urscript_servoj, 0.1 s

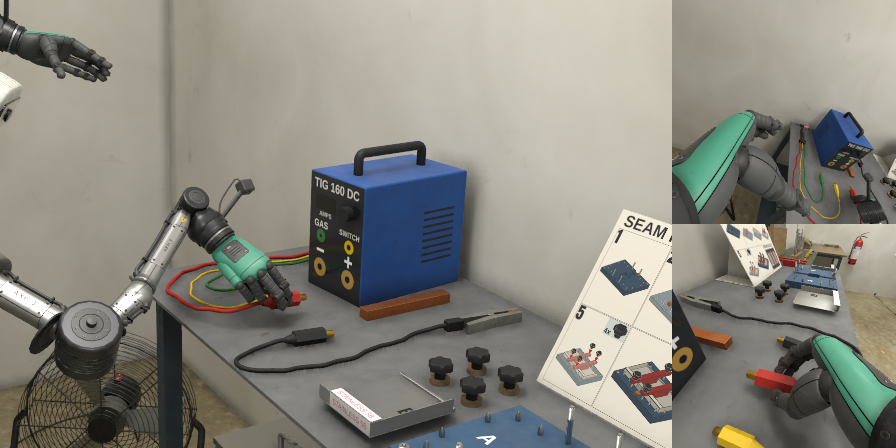R joints 75 38 -45 105 10 -112 117, 665 -271 41, 54 0 -84, 14 -99 9, 19, tips 15 29 124, 23 63 126, 7 64 125, -10 40 58, -21 40 53. L joints 121 75 -29 132 93 -92 115, 411 185 380, 49 -72 -49, -83 -56 -2, 96, tips 15 12 123, 21 -106 124, 4 -106 125, -13 -107 122, -28 -104 102. Torso joints 89. Base. Camera 142 -1715 663, 38 88 -30, 92 -39 4
servoj([1.3154, 0.6680, -0.7877, 1.8309, 0.1694, -1.9607, 2.0416]) # right
rq_move(203) # right
set_thumb([0.015, 0.029, 0.124]) # right
set_index([0.023, 0.063, 0.126]) # right
set_middle([0.007, 0.064, 0.125]) # right
set_ring([-0.010, 0.040, 0.058]) # right
set_little([-0.021, 0.040, 0.053]) # right
servoj([2.1141, 1.3023, -0.5126, 2.3070, 1.6213, -1.6023, 2.0132]) # left
rq_move(0) # left
set_thumb([0.015, 0.012, 0.123]) # left
set_index([0.021, -0.106, 0.124]) # left
set_middle([0.004, -0.106, 0.125]) # left
set_ring([-0.013, -0.107, 0.122]) # left
set_little([-0.028, -0.104, 0.102]) # left
set_torso([0.089])
set_base([0.000, 0.000, 0.0000])

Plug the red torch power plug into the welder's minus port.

servoj([1.3759, 0.5734, -0.8171, 1.7538, 0.1458, -1.9630, 2.0207]) # right
rq_move(243) # right
set_thumb([0.017, 0.046, 0.119]) # right
set_index([0.023, 0.053, 0.123]) # right
set_middle([0.006, 0.056, 0.122]) # right
set_ring([-0.010, 0.041, 0.057]) # right
set_little([-0.021, 0.041, 0.052]) # right
servoj([2.1127, 1.3034, -0.5126, 2.3075, 1.6212, -1.6007, 2.0128]) # left
set_base([0.000, 0.000, -0.0001])
